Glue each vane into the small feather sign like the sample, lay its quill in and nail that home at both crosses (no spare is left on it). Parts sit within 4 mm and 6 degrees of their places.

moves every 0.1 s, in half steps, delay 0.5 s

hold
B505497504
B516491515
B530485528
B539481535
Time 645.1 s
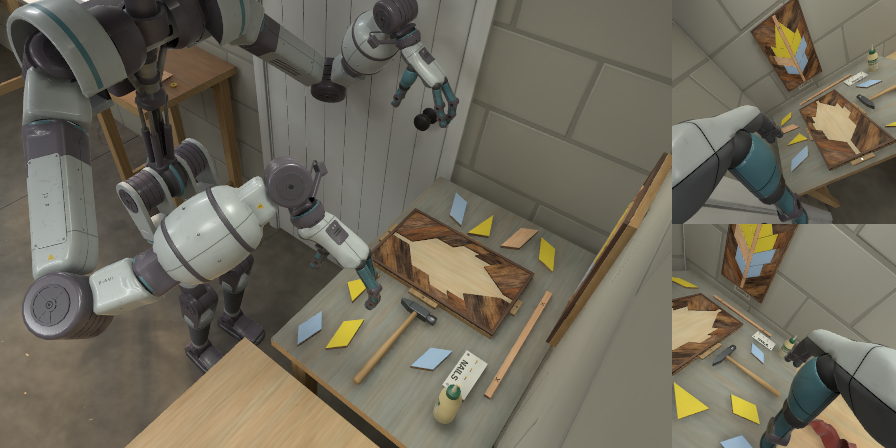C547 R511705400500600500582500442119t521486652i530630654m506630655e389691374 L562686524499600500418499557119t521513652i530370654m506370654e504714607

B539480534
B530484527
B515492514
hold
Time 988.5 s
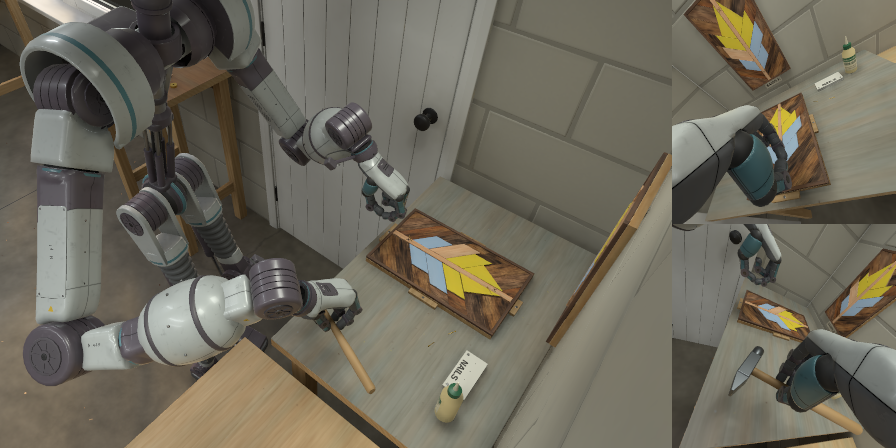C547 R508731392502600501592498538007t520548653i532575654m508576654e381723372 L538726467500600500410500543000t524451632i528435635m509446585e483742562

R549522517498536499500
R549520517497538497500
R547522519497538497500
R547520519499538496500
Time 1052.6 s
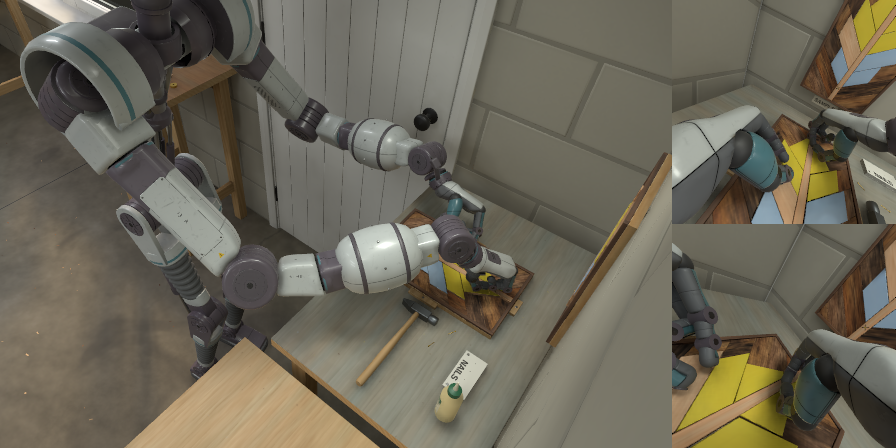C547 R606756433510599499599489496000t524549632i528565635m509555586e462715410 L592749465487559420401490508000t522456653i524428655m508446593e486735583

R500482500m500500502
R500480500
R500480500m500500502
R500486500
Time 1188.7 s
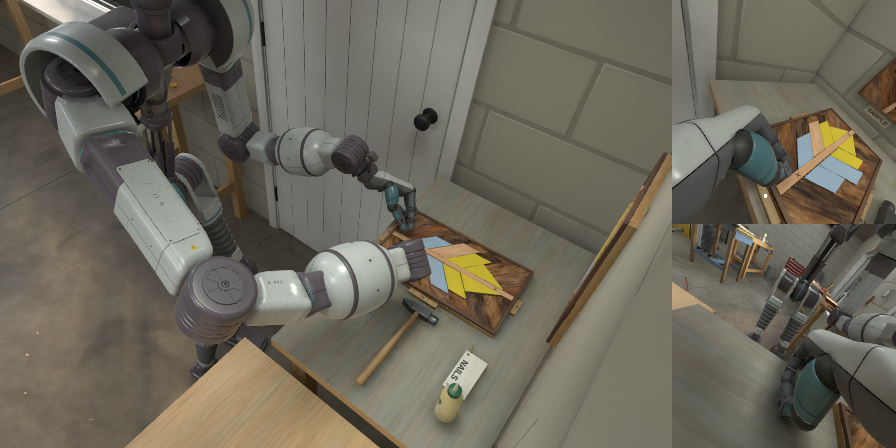C547 R517762435492599506421490560000t524548632i528565635m509555587e456674366 L558753484523559422414475456000t521450653i525433655m508446591e432752576

R500498500
R500494500t501503499m500500499
R500490500t500502500i500498499
R500490500t500501500m500500501
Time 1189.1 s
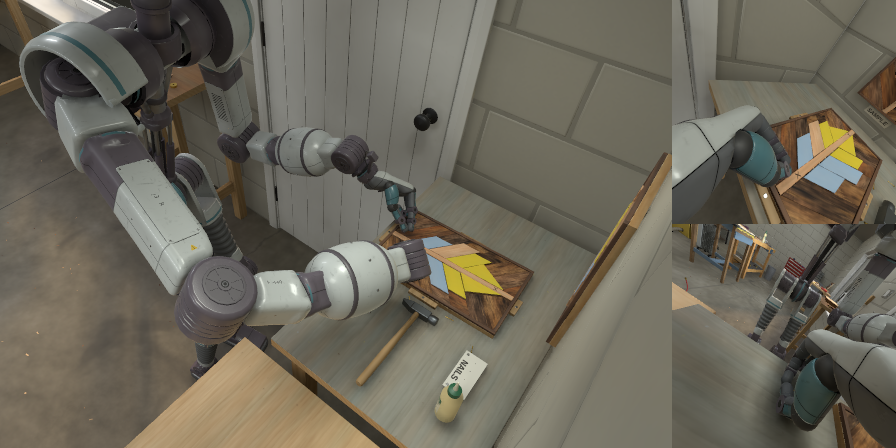C547 R517762435492599506421490560000t524548632i528565635m509555582e456674366 L557753484523559422414475456000t521450653i525433655m508446591e432752576

R500492500m500500502
R500494500m500500503
hold
hold
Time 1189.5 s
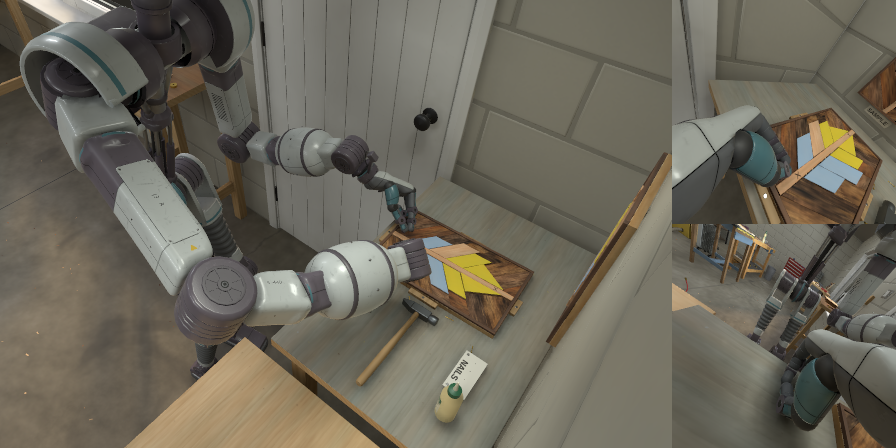C547 R517761435492599506421490560000t524548632i528565635m509555581e456674366 L558753484523559422414475456000t521450653i525433655m508446591e432752576

R500500500m500500501
hold
R500492500
R500480500
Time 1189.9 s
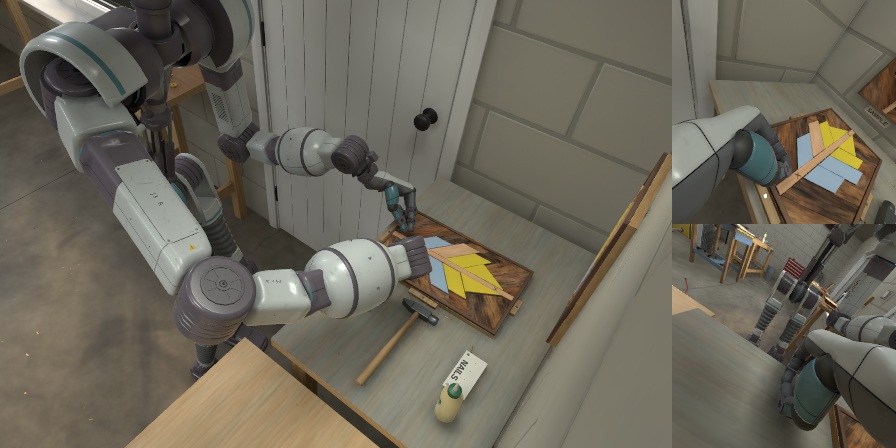C547 R517760435492599506421490560000t524548633i528565635m509555584e456673365 L558753484523559422414475456000t521450653i525433655m508446591e432752576

R500472500
R502470501500502500500e502480491
R503472503499506502500
R506476505497514503500
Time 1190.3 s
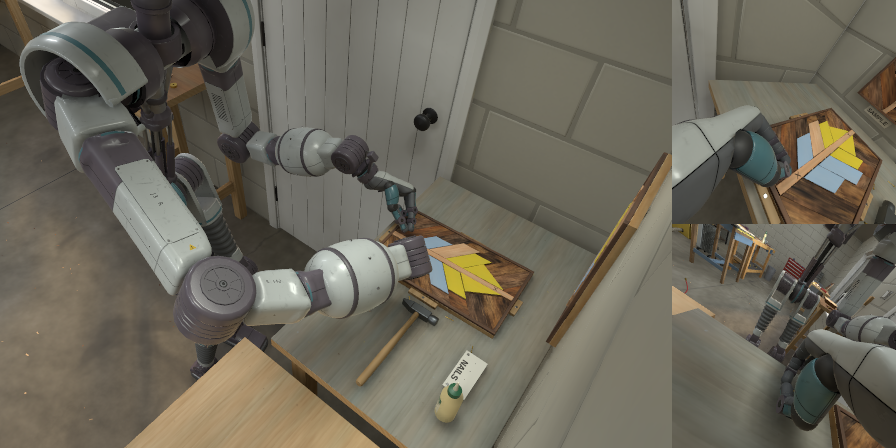C547 R517759435492599506421490560000t524548633i528565635m509555585e456673365 L558753484523559422414475456000t521450653i525433655m509446591e432752576

R509482508495524506500
R511482509494532508500
R514484512492534509500
R517484514492534509500e502490499
